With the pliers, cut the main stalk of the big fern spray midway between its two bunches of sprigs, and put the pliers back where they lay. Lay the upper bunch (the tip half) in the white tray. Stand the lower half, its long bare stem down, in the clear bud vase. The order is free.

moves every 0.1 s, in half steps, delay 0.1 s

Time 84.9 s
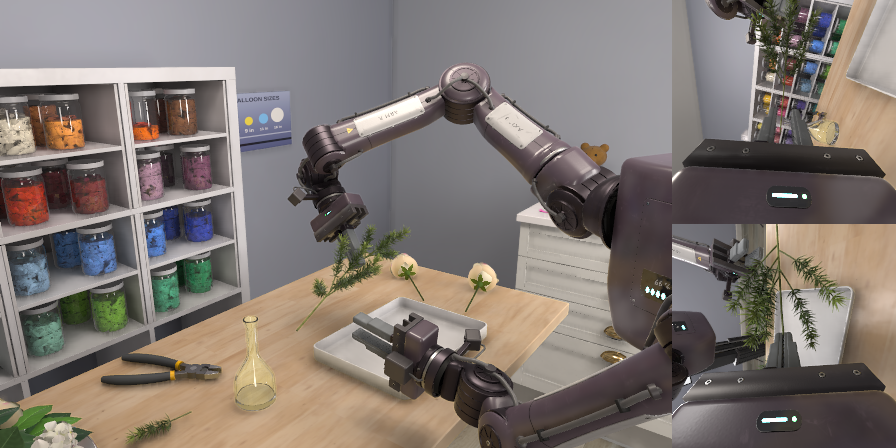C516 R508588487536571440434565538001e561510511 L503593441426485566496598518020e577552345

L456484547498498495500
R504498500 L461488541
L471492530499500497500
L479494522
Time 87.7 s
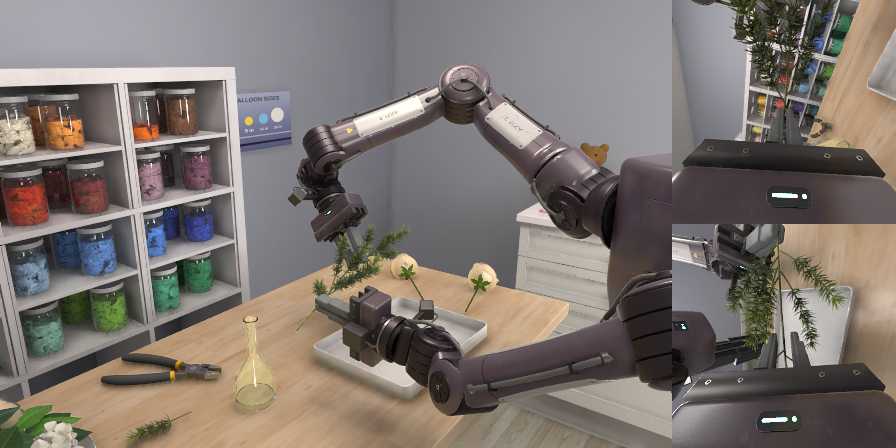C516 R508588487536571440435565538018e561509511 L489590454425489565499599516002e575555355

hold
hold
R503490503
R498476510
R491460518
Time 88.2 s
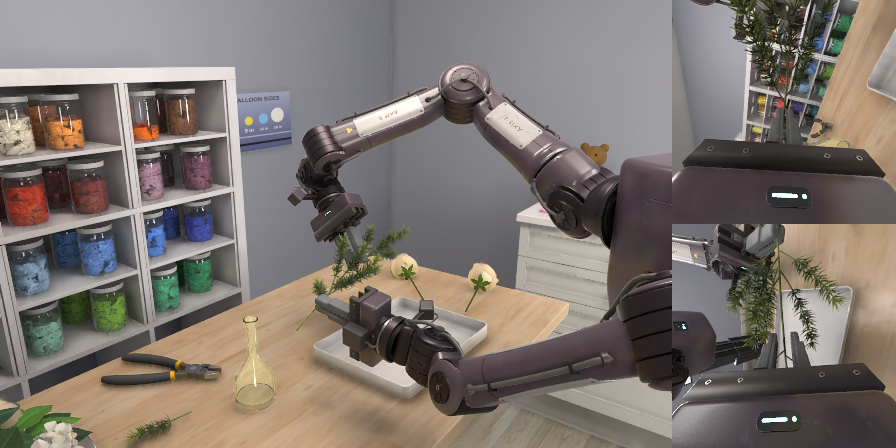C516 R508586488536571440435565538018e560508508 L489591454425489565499599516002e575555355

R486446525e489478455
R485444528497500507514 Le497500507
R483450528494500517500
R480462524487502527500 L504496501499498497500
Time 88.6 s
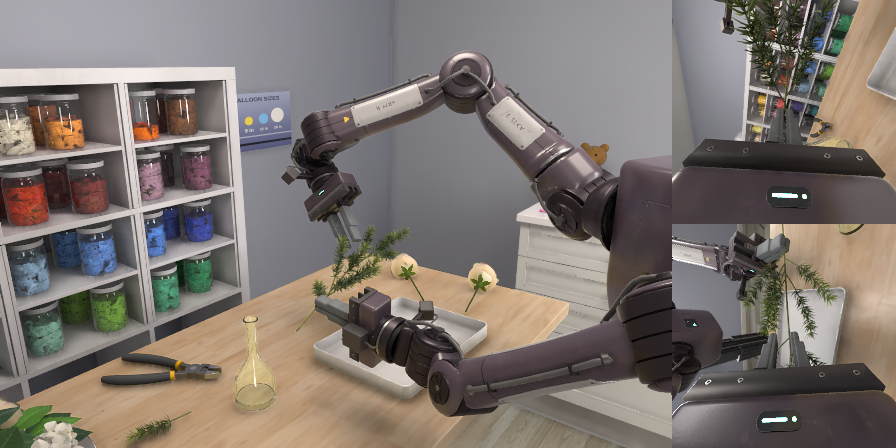C516 R503576493533572439432563537018e561503503 L489590454425489565499599516002e575554355

R477474521483504538500 L503496499496494494500
R475478520479504548500 L501492496495492492500
R473476520476504555500 L500488496494488487500
R471472519476504557500 L500490496492488486500
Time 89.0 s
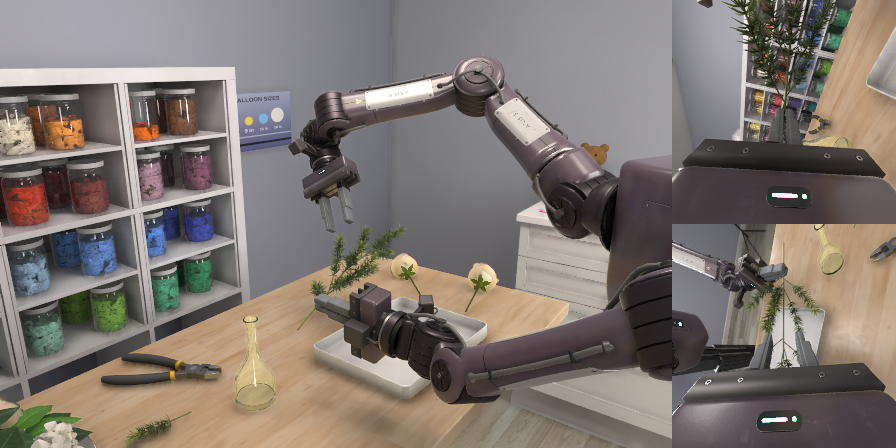C516 R498571498513570430418547533032e570508515 L489590454422494563503599513002e576551354

R471470519476504557500 L498490493491488486500
R472474517478504552500 L498490493492488486500
R478476513481502544500 L500490496494490489500
R480476512484502541500 L500492496494492489500
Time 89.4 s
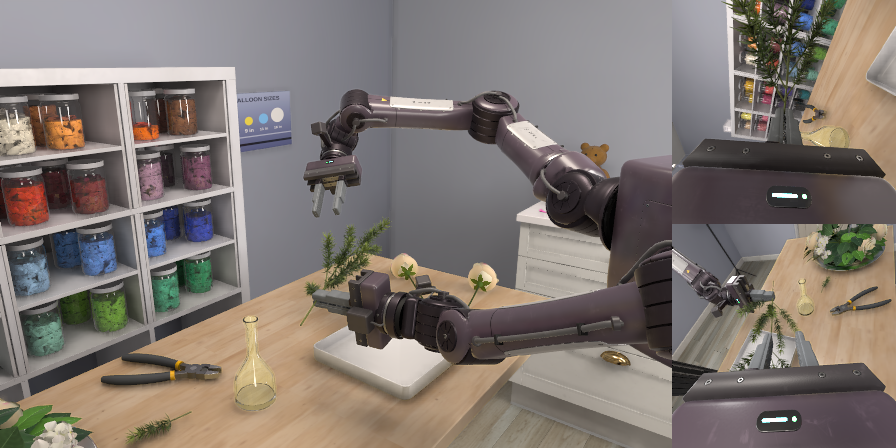C516 R491565503481553417405512529032e583529534 L488588453416507554513599507002e576546352

R480482507487506534500 L500492494495492490500
R475490497491510522500 L501494496497494492500
R468494488494514517500 L503494497498494495500
R466494487494514515500e507542509 L503494497498494495500
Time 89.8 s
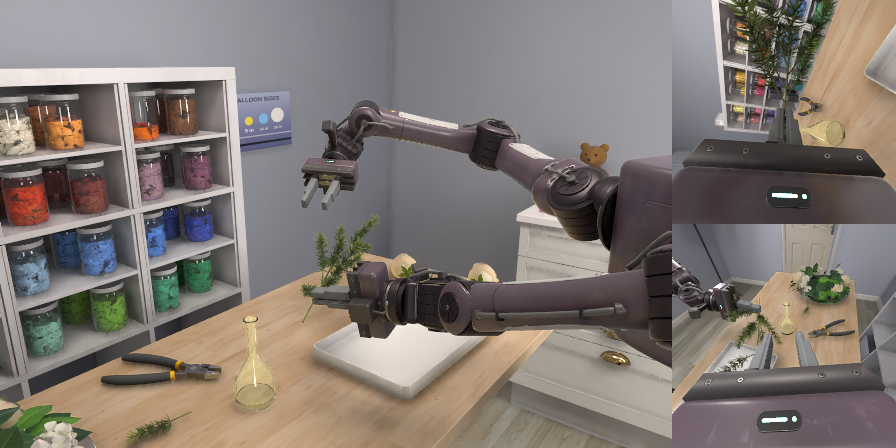C516 R484562504466540415406494534032e585543538 L488587452414515549520598504002e577544351

R466494487494514517500e516530508 L503494497498496495500
R453504478496522509500e509528505 L501494496496494494500
R424516453501536498500e487526499 L501494496495492492500
R404526437503546486500 L501494498
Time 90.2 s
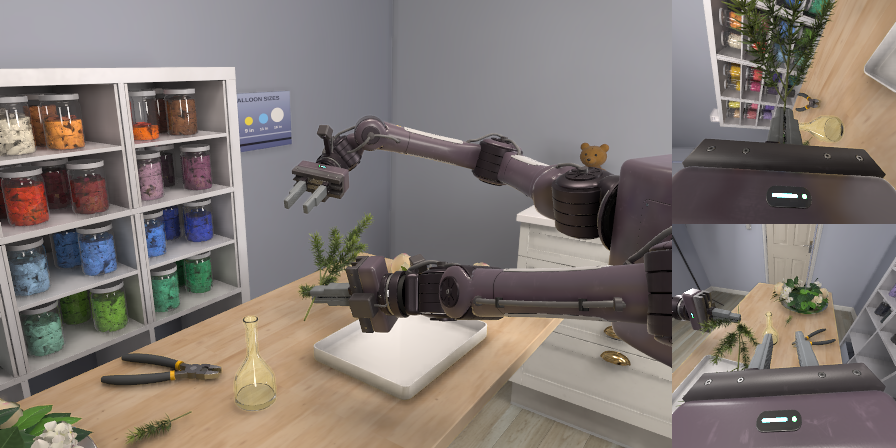C516 R473563500451535420413488548032e586550539 L488586452413521544524597502002e576544352

R400530431505550482500 L501496496499498497500
R402534432506550479500
R406534433506550479500
R409536437506550479500 L504496500502500501500
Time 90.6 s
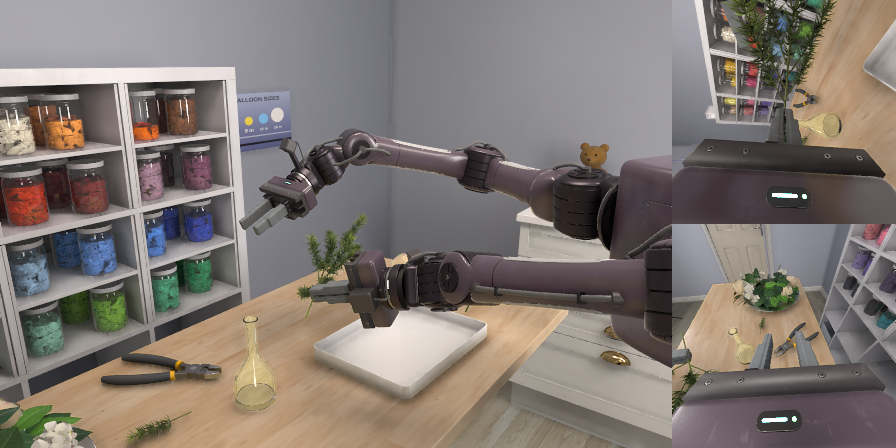C516 R451571485431546443435496576032e571552534 L487586451413524543527596501002e576544352

R409536437506550479500
R409536435506550479500e381506409
R410536433506550479500e381496387 L503498499
R419534439506546479500e392492370
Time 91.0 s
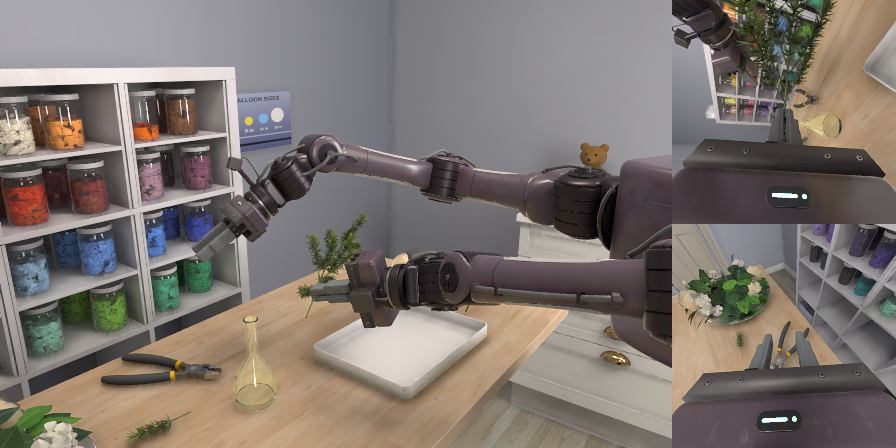C516 R429579471424559473467501594032e547553516 L487586452413523543526596502002e576544352

R431528445505540481500e412488361
R450522457503532486500e434482378
R470516471504522491500
R488510487502512494500
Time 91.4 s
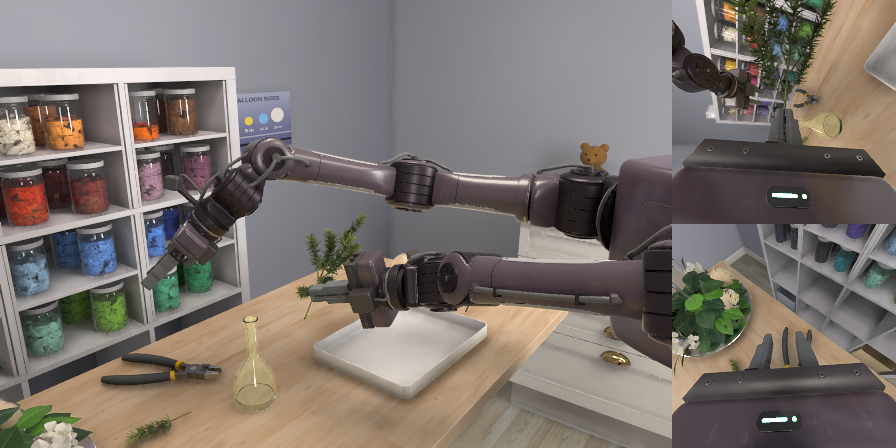C516 R414585460428569495493500600032e533549491 L487586451413523543526596502002e576544352

R500504496
hold
hold
hold
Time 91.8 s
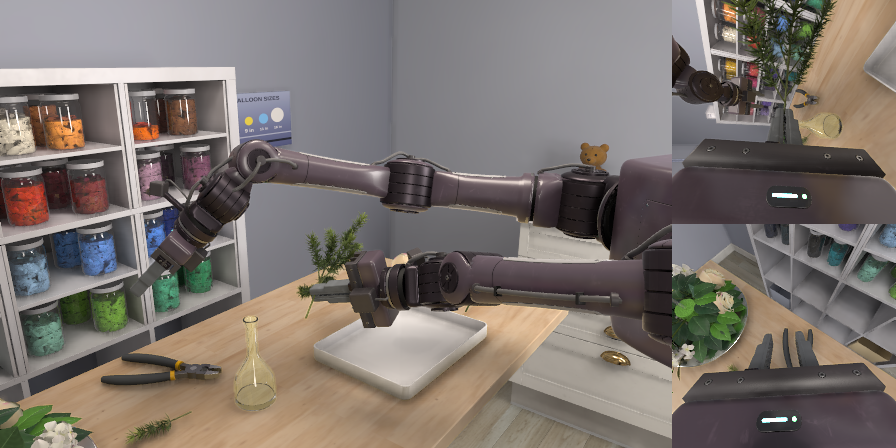C516 R413586459429570498497500600032e532549489 L487586452413523543526596502002e576544352

hold
hold
R505500498 L503498497
hold
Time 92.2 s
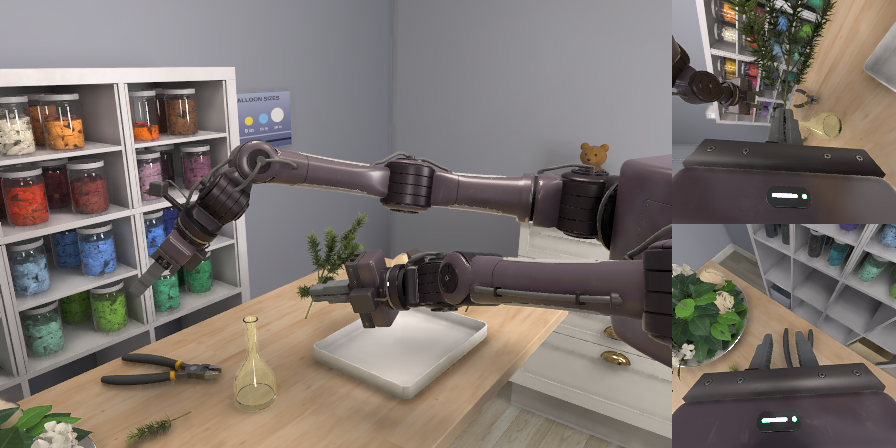C516 R413586459429570498497500600032e532549489 L487586452413523543526596502002e576544352

R505498498 L503496497
L503496497
hold
hold
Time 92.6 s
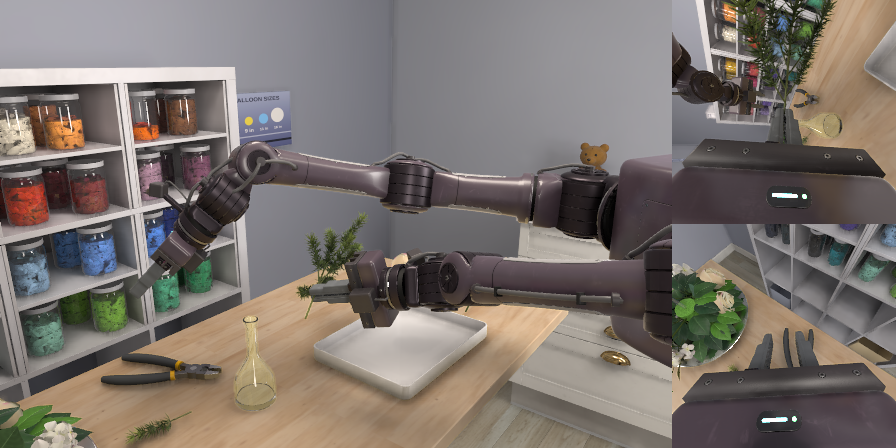C516 R413586459429570498497500600032e532549488 L487586451413523543526596502002e576544352

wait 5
L504498500
hold
hold
hold
R505500498 L504502500
R505512498e496514488 L504512500e499520504
R504528500e496532488 L503528499e499536504
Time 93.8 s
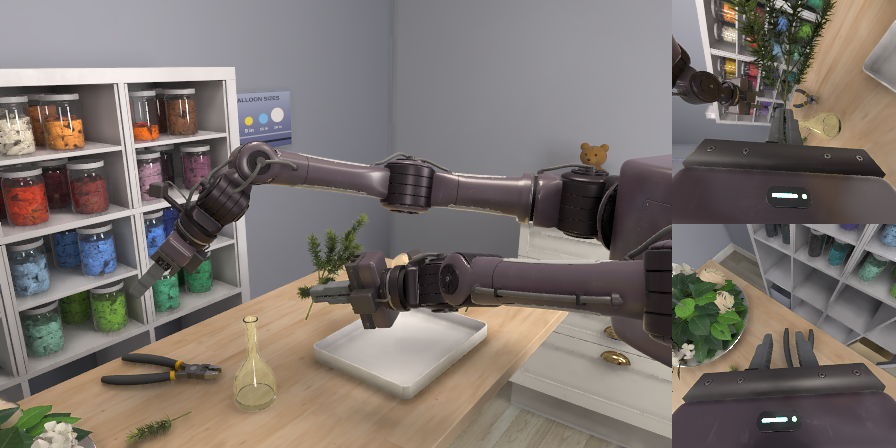C516 R413587459429570498497500600032e532550488 L488587452413523543526596502002e576545352

R504542500e497542490 L501542498e499546504
R504548500e497544492 L503546499e498546506
R504546500e497544492 L504544500e499546504
R507534498e497538490 L504536500e499540504
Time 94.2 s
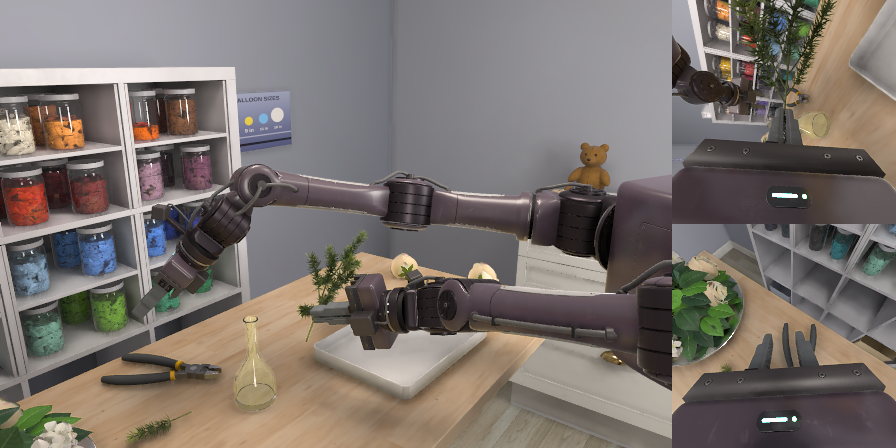C516 R413597459429570498497500600032e532558489 L487596452413523543526596502002e576552352

R507532498e497538490 L503534497e499540504
R506532500e496538488 L505534498e499542502
R504538500e496540488 L503536499e499544504
R504538500e496542488 L503538499e499546504
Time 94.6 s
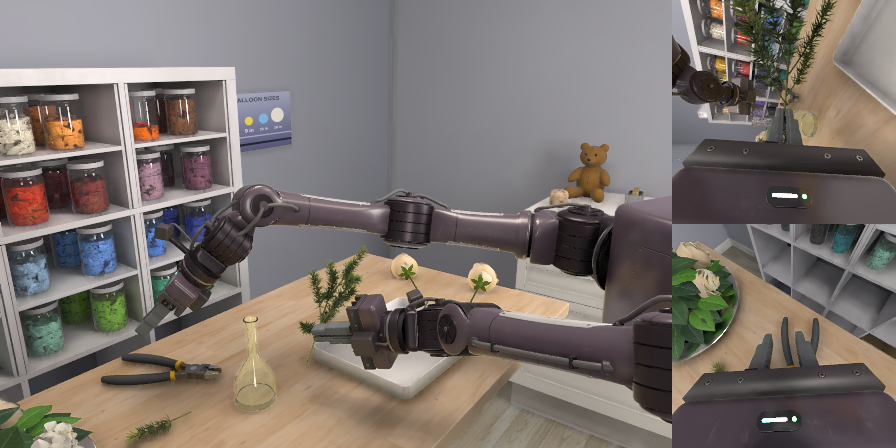C516 R413606459429570498497500600032e532569489 L487606451413523543526596502002e576563352

R504530500e497540486 L503532499e499544502
R505514498e496524488 L503516499e499530502
hold
R505496498
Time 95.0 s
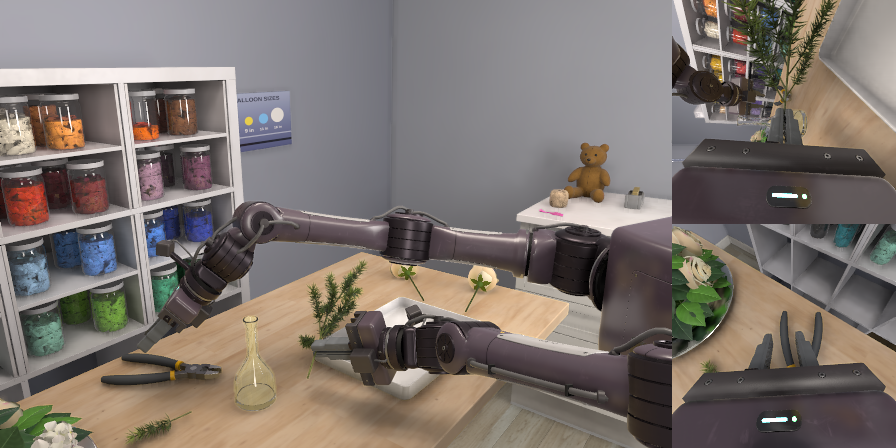C516 R413611459429570498497500600032e532574488 L487611451413523543526596502002e577569352

hold
hold
hold
hold
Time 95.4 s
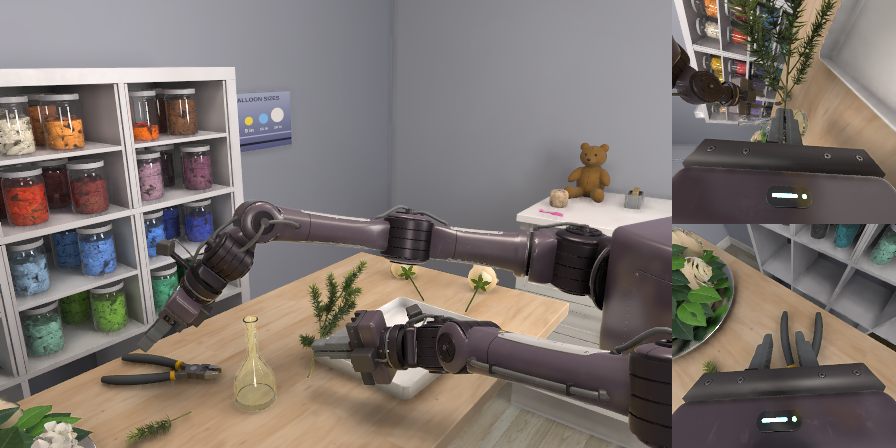C516 R413611459429570498497500600032e532574488 L487611451413523543526596502002e576569352

hold
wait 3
R504498501
hold
hold
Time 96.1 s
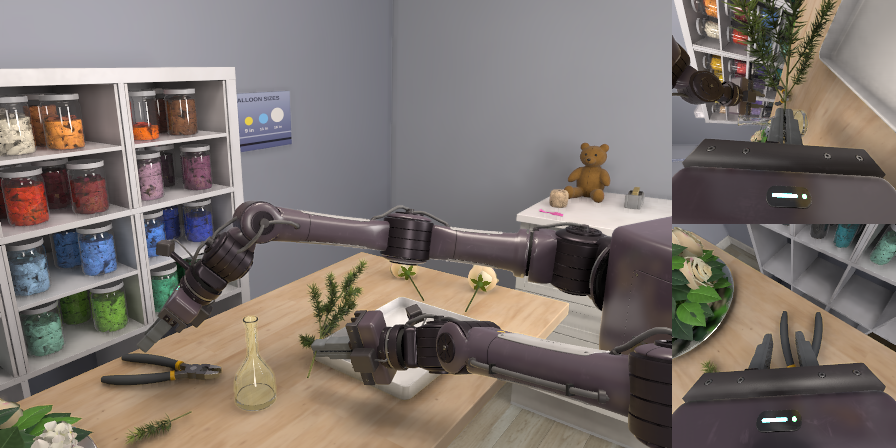C516 R413611459429570498497500600032e532574488 L487611451413523543526596502002e576569352

R504496500
hold
R504500500
R498512499
R490526498500498500500
R482544497499496497500
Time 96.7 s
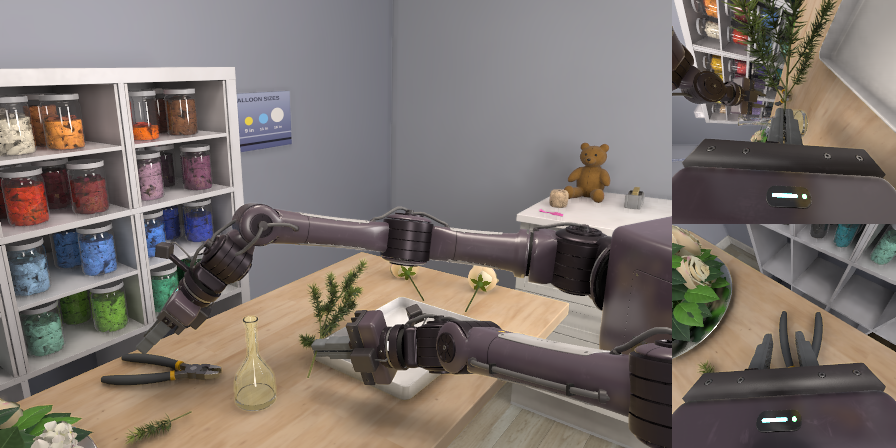C516 R411614459429570497496500600032e531575487 L487611452413523543526596502002e576569352

R475558497499496497500
R480554497500496500500
R490540498
R500530500500498500500
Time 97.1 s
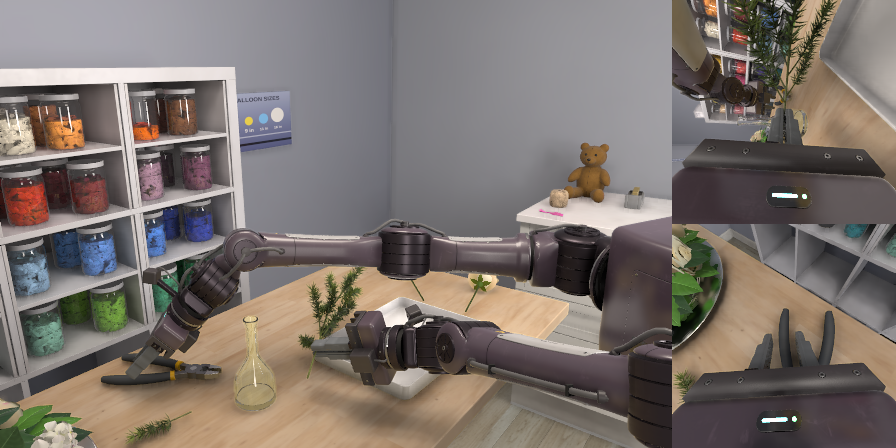C516 R406626458430571495493500600032e529578477 L487611451413523543526596502002e576569352

R504524501
R505512498
hold
R509498499
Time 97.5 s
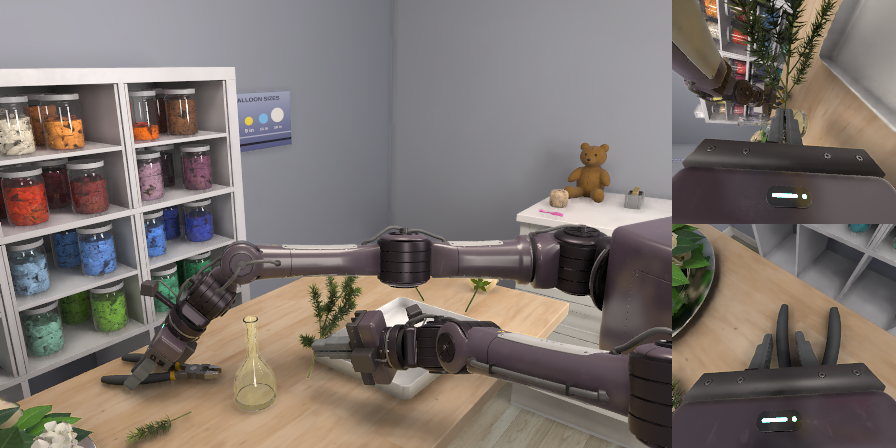C516 R405629458430572495493500600032e529579473 L487611452413523543526596502002e576569352

R511498500500500500497
R511498500500500500496
hold
hold
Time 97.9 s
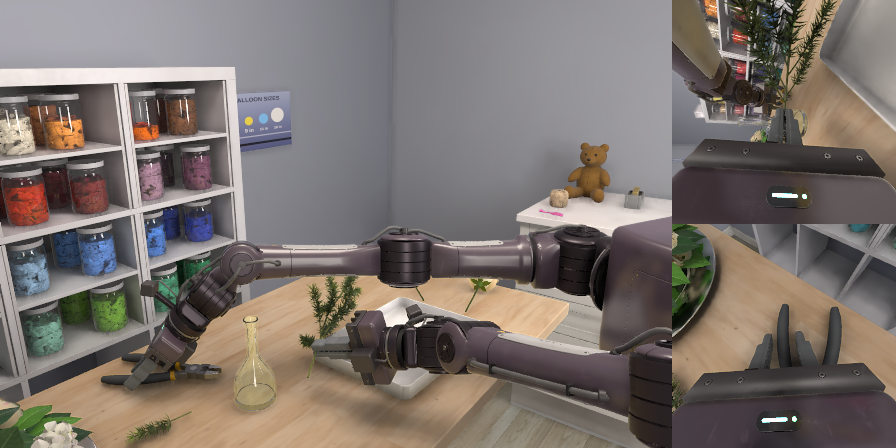C516 R405629459430572495493500600028e529579474 L487611451413523543526596502002e576569352

R509498499500500500497
hold
R509498499500500500497
hold
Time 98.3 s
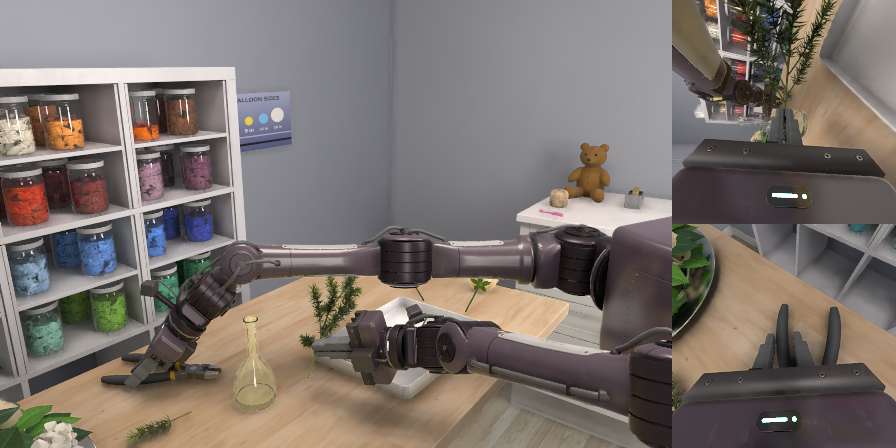C516 R405629459431572495493500600022e528579473 L487611452413523543526596502002e576569352

R509498499499500502497
hold
R509498499500500500497
hold
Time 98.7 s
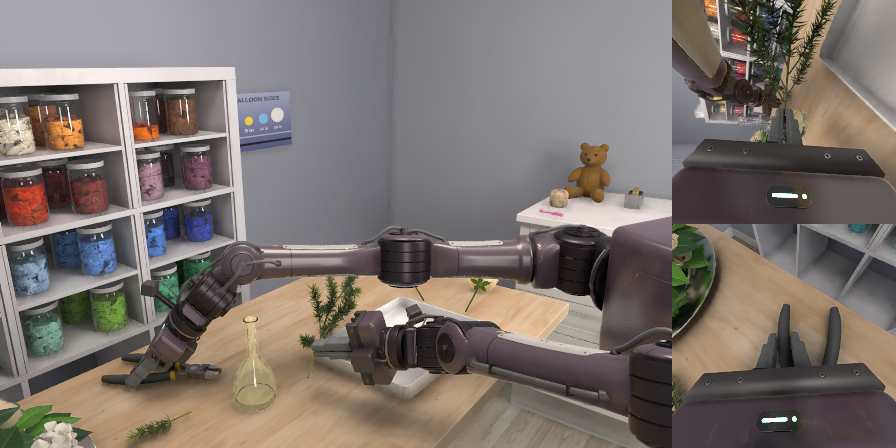C516 R405629459430571494493501600018e529579473 L487611452413523543526596502002e576569352

hold
hold
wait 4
R511498498
R523498502501502496500
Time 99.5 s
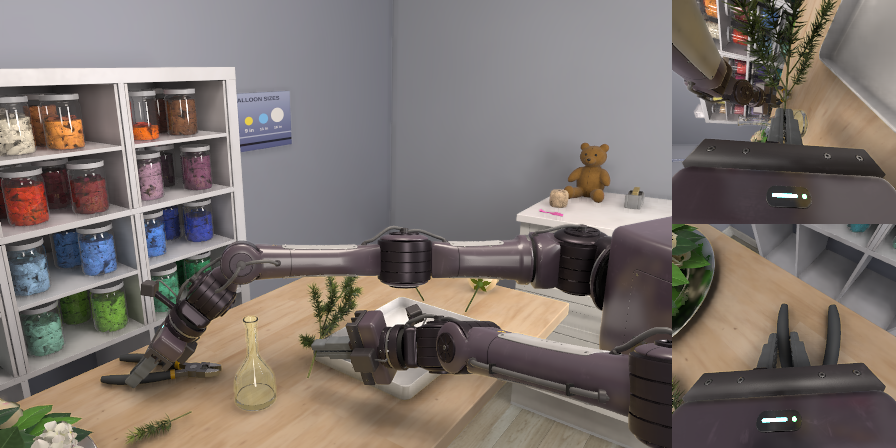C516 R405629459430571494493501600018e529579474 L487611451413523543526596502002e576569352

R537498510502504488500
R557500518502506479500
R573500522500508472500
R579500524501508470500
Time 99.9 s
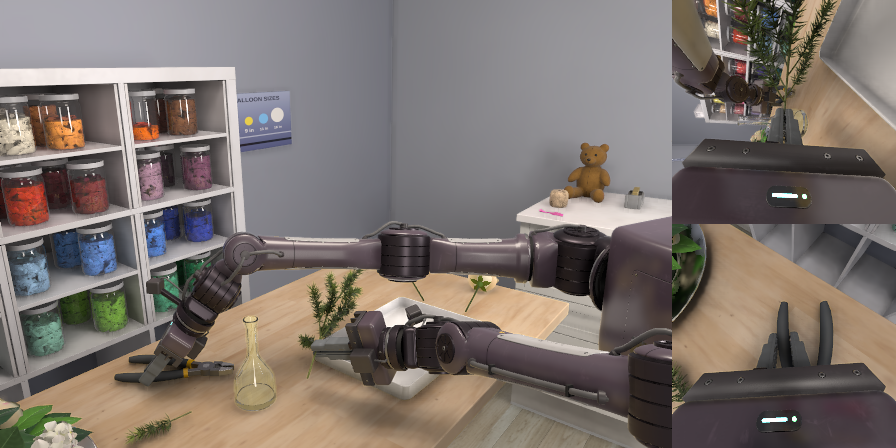C516 R414630462441581498497500600018e529577480 L487611451413523543526596502002e576569352

R581500523501508470500
R581500525499510470500
R577500521499510470500
R560500517499506476500
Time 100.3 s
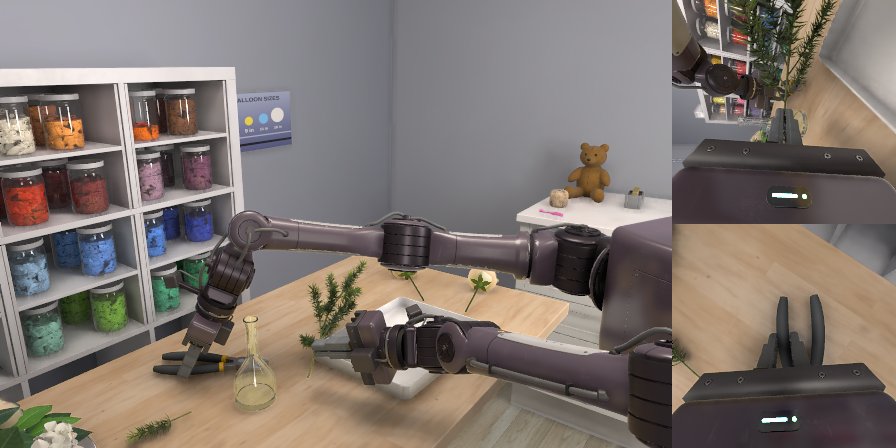C516 R430630467460592501504500600018e530575482 L487611452413523543526596502002e576569352

R543500510500504483500
R538498508501504487500
R535498505498502489500e499480485
R534498507498502489500e497468480
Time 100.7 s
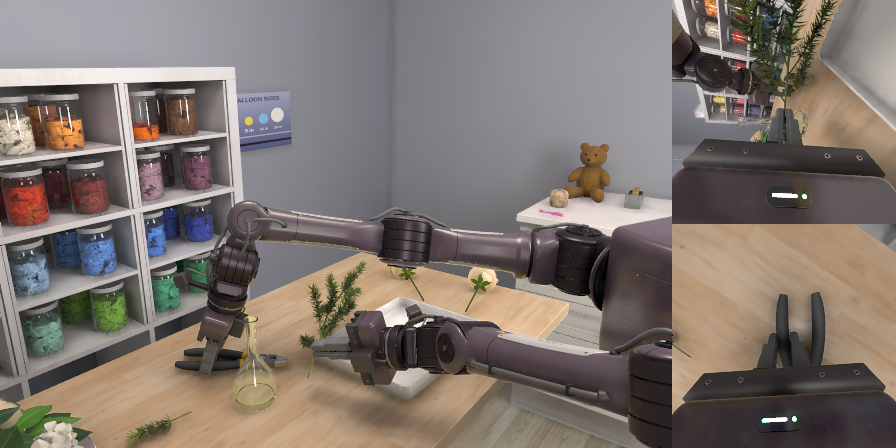C516 R437630469470595501506501600018e530572481 L487611452413523543526596502002e576569352

R538498508501504487500e500468483
R537498510501504487500e501474485
R527498508499504491500e499488485
Re498494482
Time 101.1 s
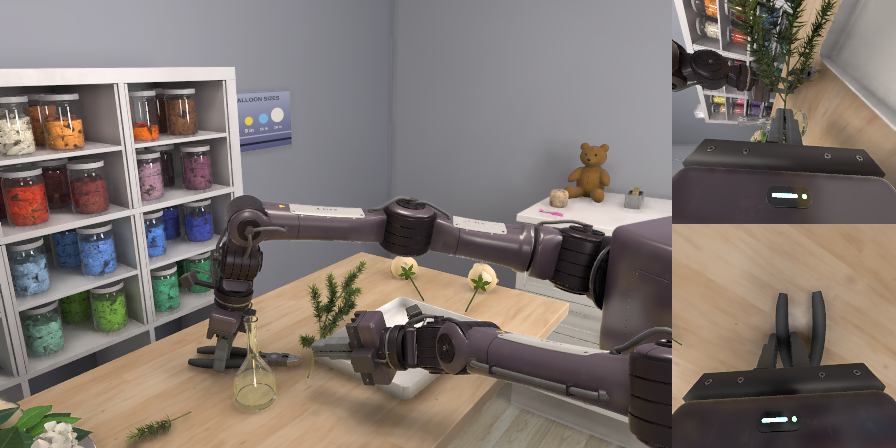C516 R443631471478598502509500600018e531566481 L487611451413523543526596502002e576569352

hold
hold
hold
R509498499500500500491
R509498499500500500491
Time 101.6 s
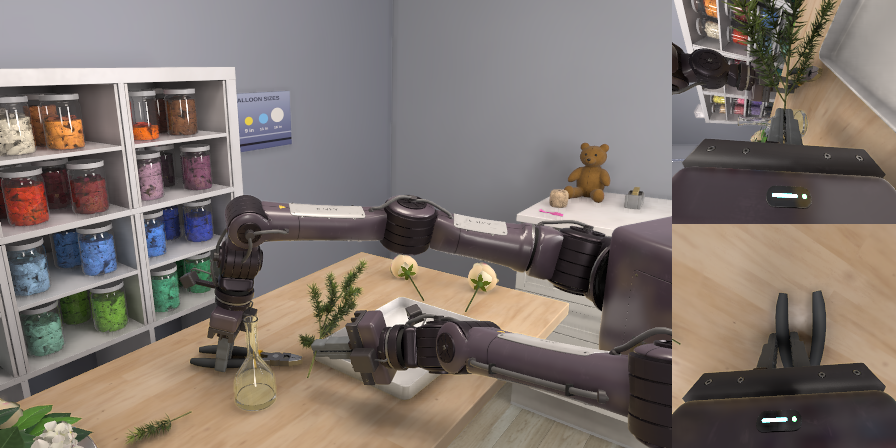C516 R443631471478598501509501600018e531565481 L487611452413523543526596502002e576569352

R509498499500500500491
hold
hold
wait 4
R508494501495500502500
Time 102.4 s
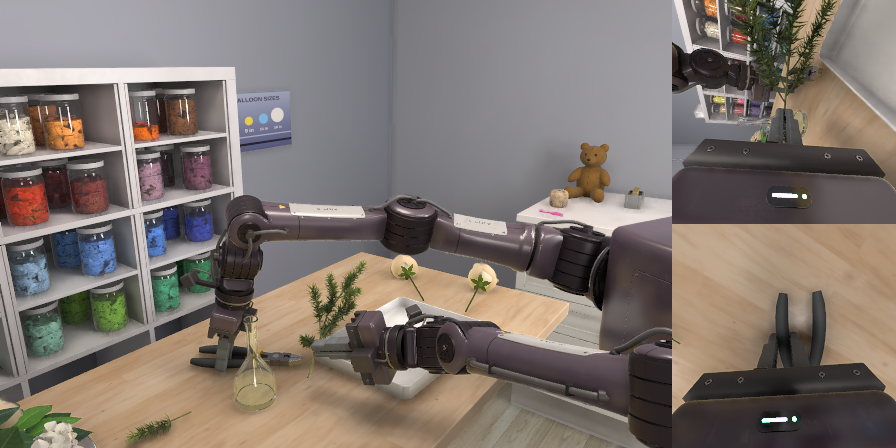C516 R443631471478598501509501600017e531565481 L487611451413523543526596502002e576569352

R508490501488500504500
R506482500476500506500
R506476500467500507500e517498551
R507472503463502507500e520500555
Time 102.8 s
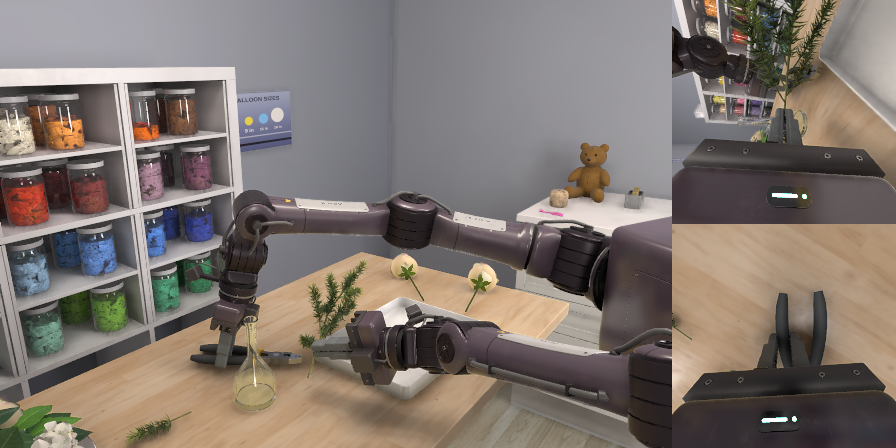C516 R443628472475596485509517598017e534565492 L487611452413523543526596502002e576569352

R507468503460502508500e524510559
R507468503458500509500
R507470505458500509500
R506472507457500507500
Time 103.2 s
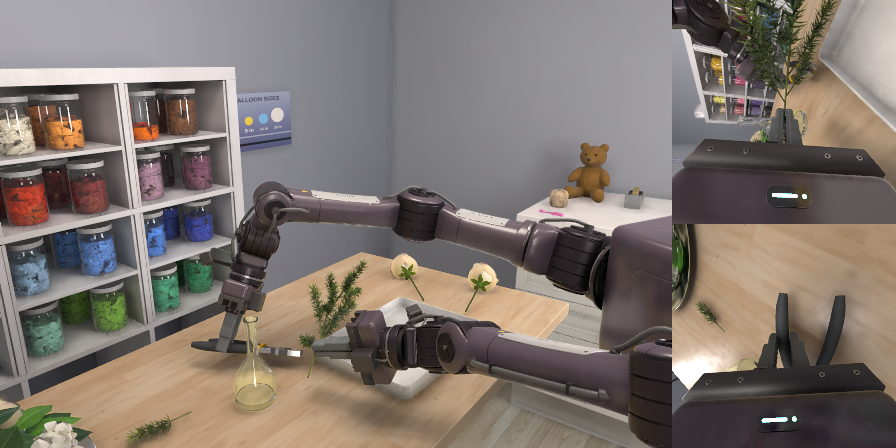C516 R443623473469586460507544589017e539567503 L487611452413523543526596502002e576569352

R506472507457498505500
R505472504457498505500
R505474504456498502500
R508478507454496502500
